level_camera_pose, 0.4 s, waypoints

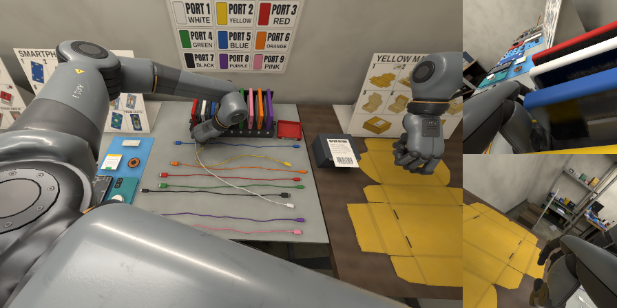R 464 406 236, 9 100 0, -11 1 -99, 13, tips 17 26 108, 26 67 109, 6 44 75, -13 40 67. L -108 558 423, -7 98 19, 96 1 29, 3, tips 16 -32 108, 25 -58 110, 6 -45 63, -14 -43 56. Base. Head 18 58. Camera 572, 0 84 54, 100 0 0
R616602309509600500489501401013t500500500i500500500m500500500r500500500 L473639356493598519596501529003t500500500i500500500m500500500r500500500 B500500500 E500500

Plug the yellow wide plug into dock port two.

L473639358493598520596501529000t504487493i499513491r500501501
